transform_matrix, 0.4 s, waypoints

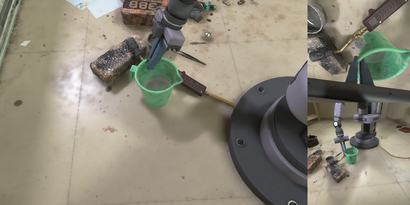R 529 151 119, 16 40 -90, -86 50 6, 6. Camera 176 505 775, 33 -34 -88, -74 -67 -2
matrix: -0.475 -0.865 0.163 0.529 -0.770 0.498 0.400 0.151 -0.427 0.064 -0.902 0.119; gripper: 0.006

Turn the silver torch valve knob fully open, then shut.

matrix: -0.470 -0.867 0.168 0.528 -0.772 0.495 0.398 0.153 -0.428 0.058 -0.902 0.121; gripper: 0.000
